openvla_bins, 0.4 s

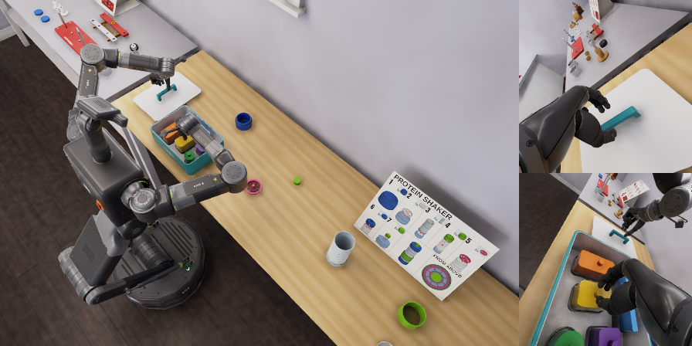R -345 -173 1704, -3 50 87, -43 -79 44, 15, tips 15 30 125, 25 58 125, 7 61 126, -10 43 56, -22 42 51. L -475 -438 1879, 0 54 84, 71 59 -38, 41, tips 14 -19 124, 24 -75 125, 7 -74 125, -10 -40 66, -21 -39 60. Base. Camera 1435, 0 -54 -84

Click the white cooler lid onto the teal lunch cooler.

159 132 98 125 151 164 109 128 121 128 127 139 128 128 137 127 129 125 134 128 127 133 128 128 128 128 128 128 109 128 128 128 128 128 128 128 128 128 128 128 128 128 128 128 128 128 128
